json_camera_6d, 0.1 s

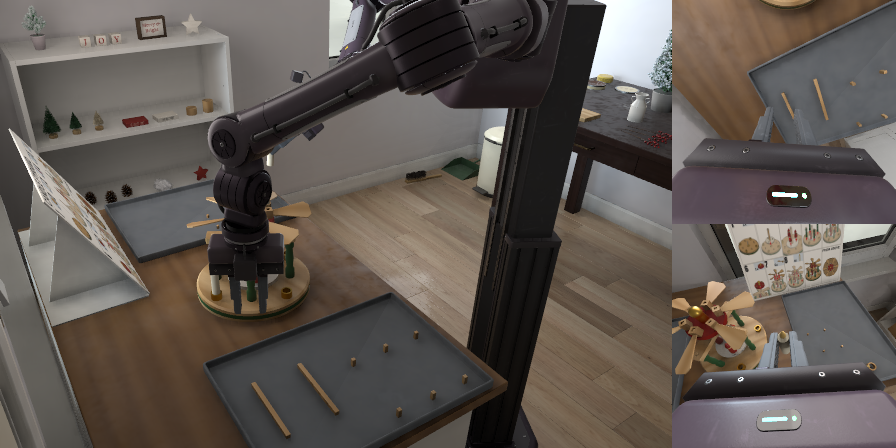R -148 -176 1317, -76 65 3, -38 -47 80, 15. L -138 129 927, -2 87 50, 100 -1 6, 28. Base. Camera 747, 2 -87 -50
{"right": {"position": [-0.148, -0.176, 1.317], "rotation": [-0.528, -0.595, -0.606, -0.378, -0.474, 0.795], "gripper": 0.015}, "left": {"position": [-0.138, 0.129, 0.927], "rotation": [-0.062, -0.499, 0.864, 0.998, -0.011, 0.065], "gripper": 0.028}, "base": [0.000, 0.000, 0.000]}

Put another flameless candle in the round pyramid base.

{"right": {"position": [-0.130, -0.161, 1.271], "rotation": [-0.520, -0.611, -0.598, -0.370, -0.470, 0.801], "gripper": 0.000}, "left": {"position": [-0.138, 0.129, 0.927], "rotation": [-0.061, -0.499, 0.865, 0.998, -0.011, 0.065], "gripper": 0.028}, "base": [0.000, 0.000, 0.000]}
